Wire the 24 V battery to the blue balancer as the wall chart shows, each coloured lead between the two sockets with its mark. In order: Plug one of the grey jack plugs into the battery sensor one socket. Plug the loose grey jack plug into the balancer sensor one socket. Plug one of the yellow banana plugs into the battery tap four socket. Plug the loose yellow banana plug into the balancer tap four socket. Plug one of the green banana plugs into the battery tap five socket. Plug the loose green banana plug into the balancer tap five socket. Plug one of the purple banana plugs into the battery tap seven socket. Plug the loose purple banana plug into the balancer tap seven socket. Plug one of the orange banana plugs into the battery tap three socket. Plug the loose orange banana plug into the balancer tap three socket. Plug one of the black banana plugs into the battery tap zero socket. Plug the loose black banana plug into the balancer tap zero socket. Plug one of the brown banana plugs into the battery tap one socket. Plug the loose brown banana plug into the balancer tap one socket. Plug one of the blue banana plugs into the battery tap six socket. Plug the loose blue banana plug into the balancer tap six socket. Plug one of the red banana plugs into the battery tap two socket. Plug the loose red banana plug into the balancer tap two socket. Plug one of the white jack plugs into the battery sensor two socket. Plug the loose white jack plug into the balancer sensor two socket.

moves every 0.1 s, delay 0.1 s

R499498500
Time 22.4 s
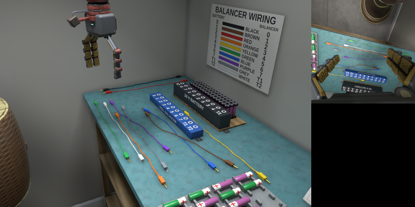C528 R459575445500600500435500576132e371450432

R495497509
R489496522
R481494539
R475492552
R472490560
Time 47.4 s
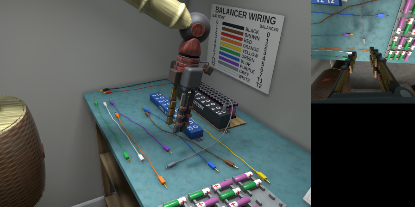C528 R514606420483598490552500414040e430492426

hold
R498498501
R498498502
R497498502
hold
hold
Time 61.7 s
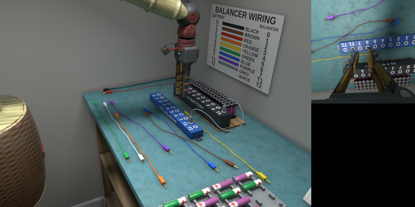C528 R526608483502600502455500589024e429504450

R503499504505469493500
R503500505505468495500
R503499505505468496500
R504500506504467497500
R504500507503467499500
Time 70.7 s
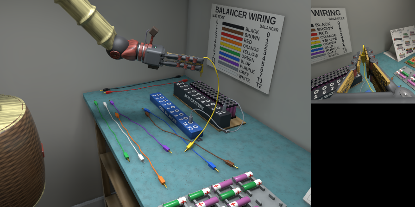C528 R537578468598519493493500400010e398489442

R539545532500492500500
R536546530500494500500
R531548525501496500500
R523546518
R514533510
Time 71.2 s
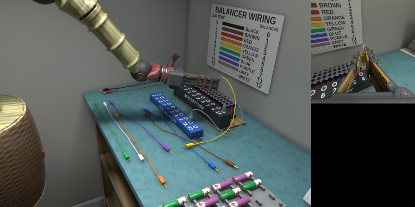C528 R555602483598519503503500400010e419510451

R506520504500499500500
R502511500
R501510499
R501510500
R502509500
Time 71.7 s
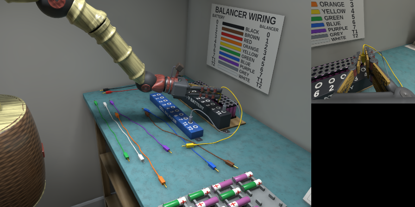C528 R558612485598519504504500400010e426521454

Re519498508
hold
hold
hold
hold
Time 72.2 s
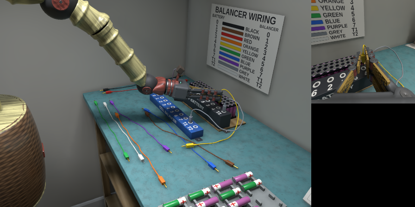C528 R559614485598519504504500400010e427521455

hold
hold
R498499499
R497500500
R497501500
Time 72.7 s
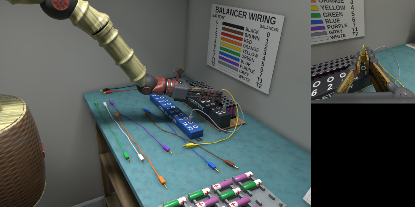C528 R559614485598519504504500400010e427521455

R498503499
R499504499
R500505499
R500504499
R499504499
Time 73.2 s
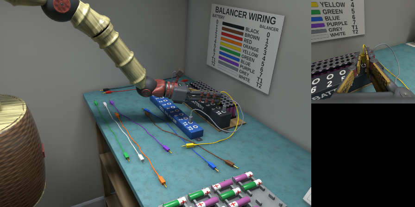C528 R559617485598519504504500400010e428523455

R498504499
R498504499
R498505499
R498506499
R498507499
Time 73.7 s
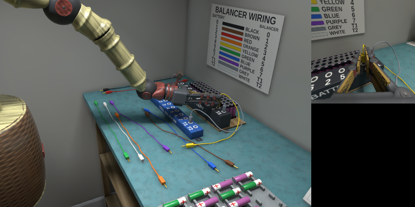C528 R559619485598518504504500400010e429526456

R498507499
R498508499
R498509499
R498510499
R497511499
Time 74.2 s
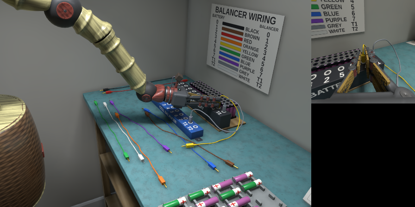C528 R559621485598517504504500400010e430528456

R497513499
R497515499500500502500
R497518498
R500499499500500502500
R499499499
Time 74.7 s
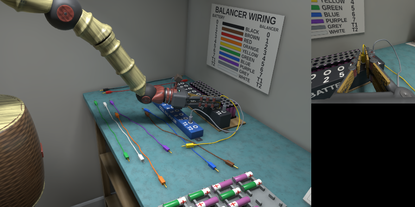C528 R559621485599515504504499400011e430530457

hold
hold
hold
hold
R497498498500499502500
hold
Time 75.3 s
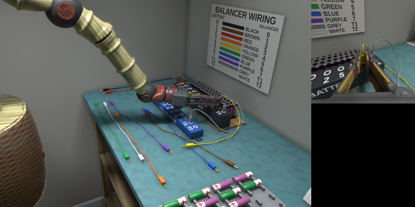C528 R559621485599517504504499400010e430527456

hold
R497498499
hold
hold
R499498499500500500500
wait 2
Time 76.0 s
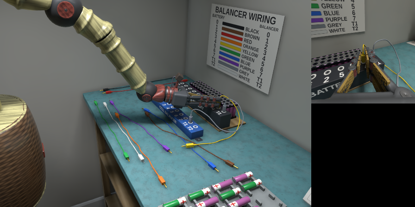C528 R559621485598518505505499400010e429527456

hold
R499498499500500500510
R499498499500500500508
hold
hold
hold
